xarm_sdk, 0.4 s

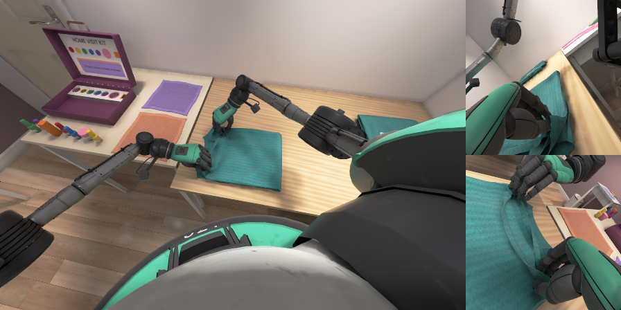R 526 -151 29, 0 1 -100, -14 99 1, 8, tips 15 33 124, 21 58 126, 4 54 125, -13 54 122, -27 58 109. L 366 -27 42, -20 -46 -87, 37 78 -50, 0, tips 15 -41 126, 21 -55 126, 4 -51 126, -12 -51 122, -28 -55 109. Base. Head -20 56. Camera 86 -24 574, 49 -19 -85, -34 -94 2
right.set_servo_cartesian([525.7, -150.8, 29.3, 179.6, -0.1, -171.7])
right.set_gripper_position(68)
right.move_thumb(15.5, 33.2, 124.3)
right.move_index(20.9, 58.0, 125.6)
right.move_middle(3.8, 53.9, 125.5)
right.move_ring(-12.7, 53.7, 122.2)
right.move_little(-27.2, 58.1, 109.4)
left.set_servo_cartesian([365.7, -27.2, 42.2, -150.1, 0.7, 155.1])
left.set_gripper_position(0)
left.move_thumb(15.3, -41.0, 125.6)
left.move_index(21.1, -55.5, 126.2)
left.move_middle(4.1, -50.8, 125.9)
left.move_ring(-12.4, -51.5, 121.9)
left.move_little(-27.9, -54.9, 108.9)
base.move(0.0, 0.0, 0.0)
head.move(-20.0, 56.0)

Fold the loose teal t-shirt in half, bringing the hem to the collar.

right.set_servo_cartesian([525.9, -150.8, 29.9, 179.6, -0.1, -171.8])
right.set_gripper_position(0)
right.move_thumb(14.6, 40.3, 124.4)
right.move_index(20.9, 49.2, 125.8)
right.move_middle(3.8, 46.4, 125.5)
right.move_ring(-12.7, 47.7, 121.2)
right.move_little(-27.3, 49.1, 109.5)
left.set_servo_cartesian([365.8, -27.1, 42.3, -150.1, 0.7, 155.1])
left.move_thumb(15.2, -48.3, 124.0)
left.move_index(21.4, -50.7, 125.6)
left.move_middle(4.1, -47.0, 124.8)
left.move_ring(-12.4, -47.0, 121.9)
left.move_little(-28.0, -48.5, 109.0)
base.move(0.0, -0.1, 0.0)
